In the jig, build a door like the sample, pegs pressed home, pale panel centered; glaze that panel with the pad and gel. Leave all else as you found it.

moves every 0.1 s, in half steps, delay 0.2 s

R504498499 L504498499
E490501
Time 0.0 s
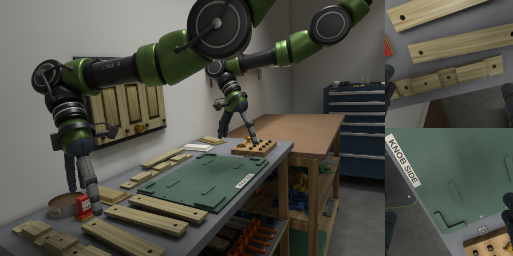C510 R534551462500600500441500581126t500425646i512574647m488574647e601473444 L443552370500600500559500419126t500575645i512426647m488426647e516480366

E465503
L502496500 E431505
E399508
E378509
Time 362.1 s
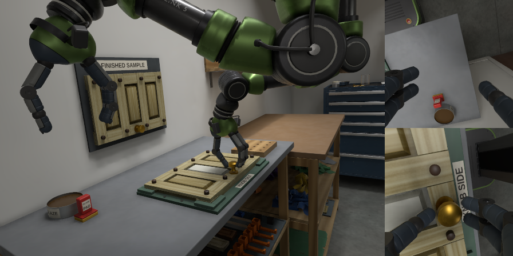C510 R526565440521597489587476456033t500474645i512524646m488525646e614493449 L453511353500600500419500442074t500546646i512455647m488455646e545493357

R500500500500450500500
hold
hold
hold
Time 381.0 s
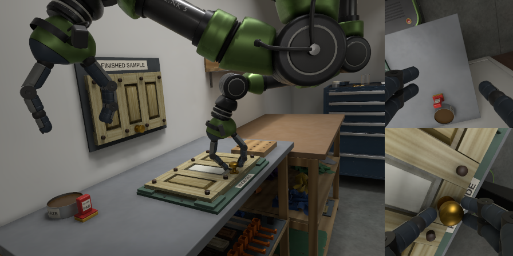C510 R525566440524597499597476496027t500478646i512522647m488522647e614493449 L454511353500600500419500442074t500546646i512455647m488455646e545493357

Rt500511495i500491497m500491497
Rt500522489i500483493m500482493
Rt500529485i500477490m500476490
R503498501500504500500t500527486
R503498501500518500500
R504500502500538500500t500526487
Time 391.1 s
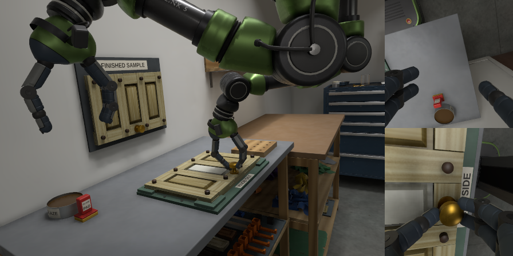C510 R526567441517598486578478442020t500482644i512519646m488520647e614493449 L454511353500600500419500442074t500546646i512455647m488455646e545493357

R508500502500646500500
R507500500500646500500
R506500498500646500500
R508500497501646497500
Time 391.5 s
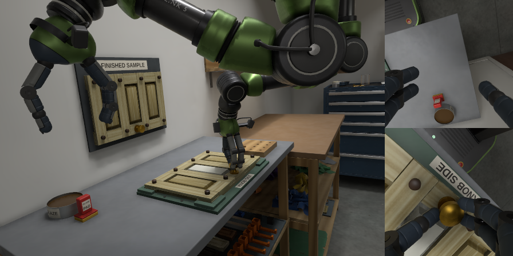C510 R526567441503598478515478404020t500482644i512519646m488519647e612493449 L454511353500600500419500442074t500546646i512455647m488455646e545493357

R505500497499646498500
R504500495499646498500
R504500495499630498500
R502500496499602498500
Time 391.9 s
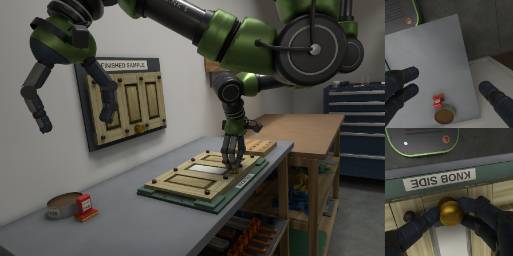C510 R527567441483598486428478435020t500482644i512519646m488520647e608493448 L454511353500600500419500441074t500546646i512455647m488455646e545493357

R503500498499564498500
R502500499498532501500
R503500501498512501500
Rt500526488i500478491
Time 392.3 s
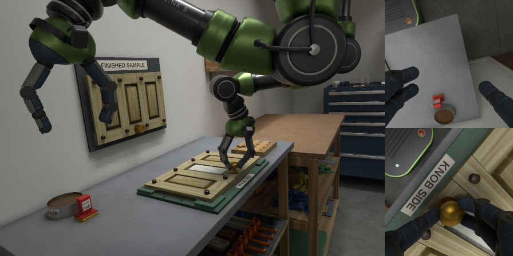C510 R527567441479598497404479484020t500482644i512519646m488520647e607493448 L453511353500600500419500441074t500546646i512455647m488455646e545493357

hold
hold
R500500500498516501500
R502500499498538501500
R501500497498578501500
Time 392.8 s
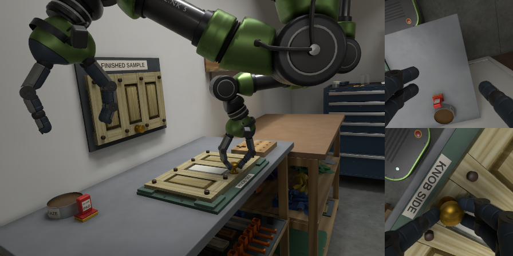C510 R527567440479598498403479487020t500482644i512519646m488520647e607493448 L453511353500600500419500441074t500546646i512455647m488455646e545493356

R499500496499612503500
R498500497499636503500
R498500497498644501500
R496500498498646501500
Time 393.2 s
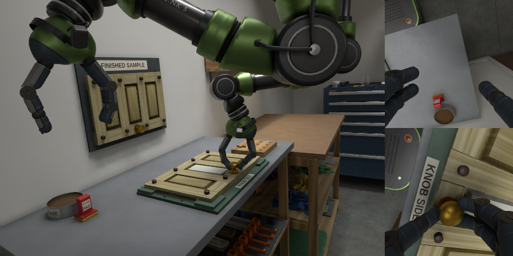C510 R527567440479598506405478524020t500482644i512519646m488519647e607493448 L454511353500600500419500442074t500546646i512455647m488455646e545493357

R496500498498648501500
R496500501499648503500
R497500502499642503500
R497500502499618503500
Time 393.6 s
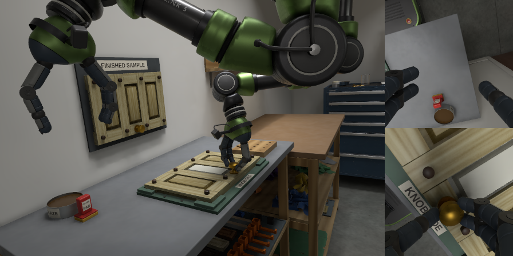C510 R527567440491597520457478588020t500482644i512519646m488519647e609493449 L453511353500600500419500441074t500546646i512455647m488455646e545493357

R499500503499588503500
R499500503499568503500
R501500502499558503500
R501500502499556503500
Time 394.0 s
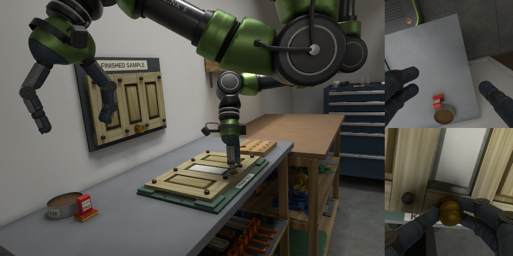C510 R526567439507597521527478594020t500482645i512519646m488519647e612493449 L453511353500600500419500441074t500546646i512455647m488455646e545493357

R502500503501556502500
R501500504501558502500
R501500504501558502500
R501500504501556502500
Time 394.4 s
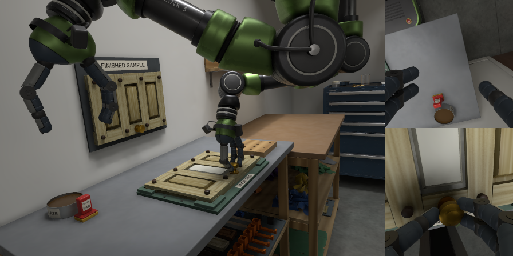C510 R526567440514598517561478576020t500482645i512519646m488519647e614493449 L453511353500600500419500442074t500546646i512455647m488455646e545493357

R501500504501556502500
R501500504501556502500
R502500503501556502500m500476489
R502500503501554502500
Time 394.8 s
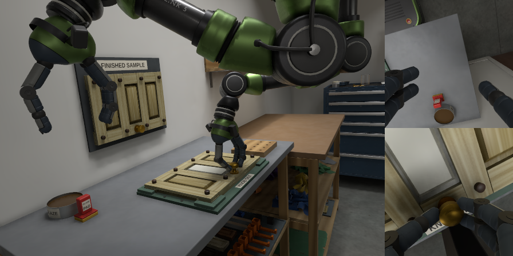C510 R526567440518598512580478555020t500482645i512519646m488519647e614493449 L453511353500600500419500441074t500546646i512455647m488455646e545493357

R502500503501548502500
R502500503501532502500
hold
hold
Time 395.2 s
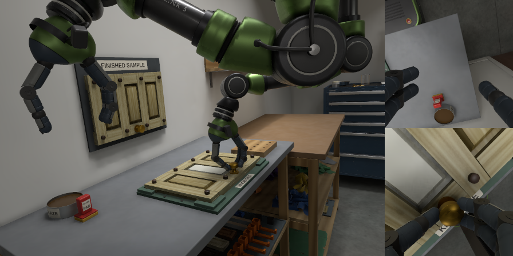C510 R525567440521598506594478527020t500482645i512519646m488519646e615493449 L453511353500600500419500442074t500546646i512455647m488455646e545493357

R503500501500498500500
hold
R503498501500500500500
hold
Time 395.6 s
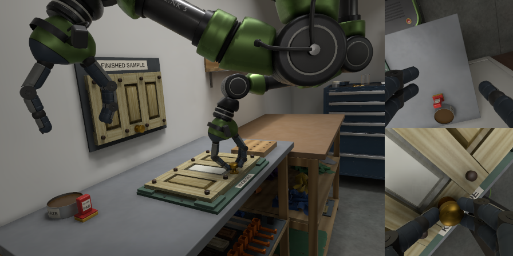C510 R525567440521598505595479523020t500482645i512519646m488519646e616493449 L453511353500600500419500442074t500546646i512455647m488455646e545493357

hold
Rt500519493i500484494m500482493 L493506519500496500500t500496500i500505500m500505500
Rt500506498i500495498m500495498 L482516538502492499500t500489500i500512500m500512500
Rt500499500i500501500m500501500 L465542564502486499500t500489500i500511500
Rt500498500i500502500m500502500 L456568579502482499500t500495499i500504499m500504500
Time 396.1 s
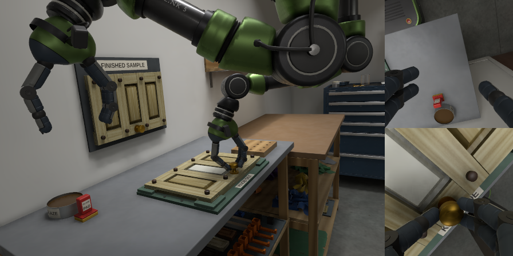C510 R526567440521598505595479523020t500482645i512519646m488519646e616493449 L453511353500600500419500441073t500546646i512456647m488456646e545493357

Rt500497500i500503500m500503500 L449588591502478499500t500483496i500513498m500514498
Rt500497500i500504500m500505500 L448596596503478498500t500495499i500504500m500503500
R502498499t500491500i500509500m500509500 L447596597503478498500t500486497i500511498m500511498
R502492499500498500500t500493500i500507500m500507500 L448596596503478498500t500506502i500496501m500496501
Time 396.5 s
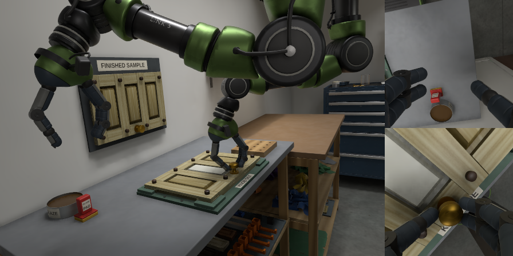C510 R526567440521598505595479522026t500478645i512521646m488522647e616493449 L446521366501600501425501433050t500534645i512467646m488467646e538493359

R502484499500492500500m500504500 L447596595502478499500
R502474499500486500500 L447596595502478499500
R502466499500474500500 L449594593504478499500
R504458502500466500500 L454590587504480499500
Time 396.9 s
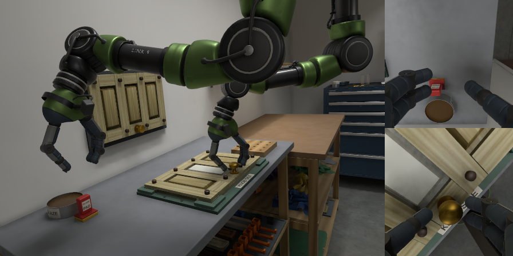C510 R526565440521598505595479524041t500471645i512529646m488529647e616493449 L435541385503600502436503423046t500532645i512469647m488469646e523489367

R513456520500468500500 L466578568503484501500
R524458544499474498500 L478562546503490501500
R543470580501476497500 L489538524
R558482610502472496500
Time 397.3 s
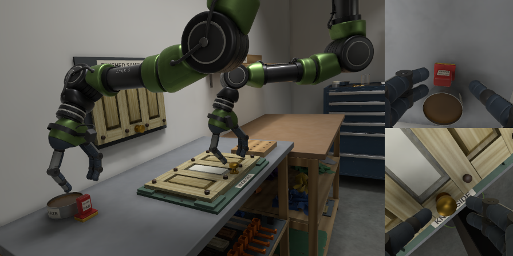C510 R526558442519598509589479541041t500470645i512529646m488529647e618493449 L427557399503600504446505416049t500534646i512468647m488468647e510483375

R568490630504468495500
R573494636504466495500 L504498499500498500500
R572496639504466495500
R571496640507466496500 L502498499
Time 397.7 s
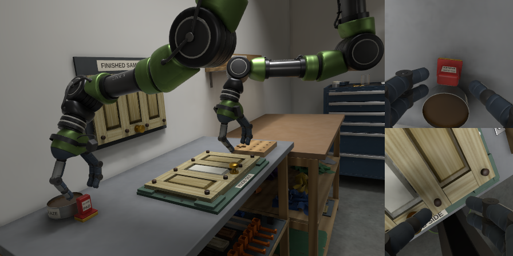C510 R536555461520597513580476555041t500470645i512529646m488529647e624492445 L426560402503600505447506416049t500534646i512468647m488468647e509482376

R571498640507466496500
R572498639507464496500
R573496641506464494500
R574496643507466496500
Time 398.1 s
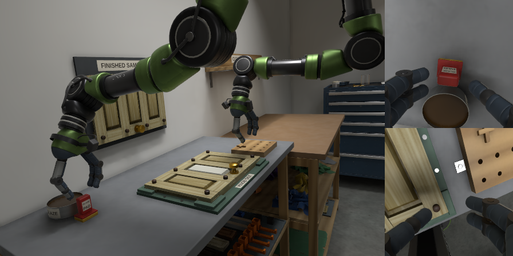C510 R547554483518597518569474568041t500470645i512529646m488529647e623492440 L426560402503600505448506415049t500534646i512468647m488468647e508482376

R574496643507466496500
R572496642507466496500
R572496639508466495500
R569496634507468496500
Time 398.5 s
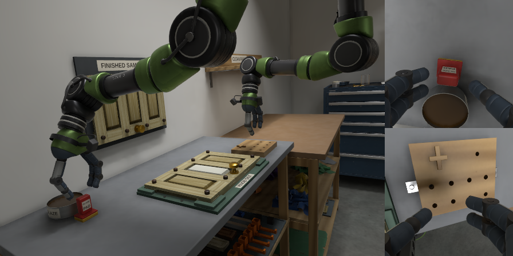C510 R559554507515596525552471580041t500470645i512529646m488529647e615493441 L426560401503600505448506415049t500534646i512468647m488468647e508482376

R559498612507472496500
R546498585505480497500
R527498549505488497500
hold
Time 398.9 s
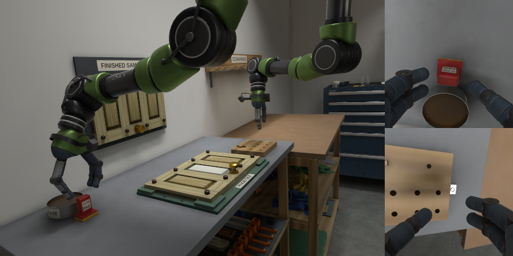C510 R571553532511594531534467588041t500470645i512529646m488529647e607493453 L426560402503600505448506415049t500534646i512468647m488468647e508482376

R504498507
hold
hold
L496514505500502500500
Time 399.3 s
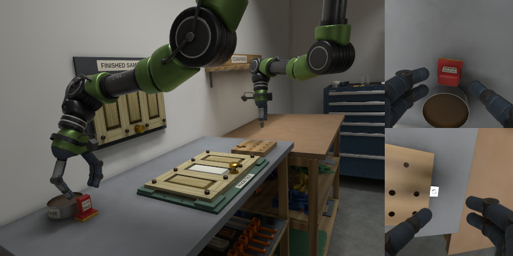C510 R574553537510594533530466589041t500470645i512529646m488529647e607493454 L426560402503600505447506415049t500534646i512468647m488468647e509482376

L491530508500504500500
L491544508
R501498497 L496546505
L501542502
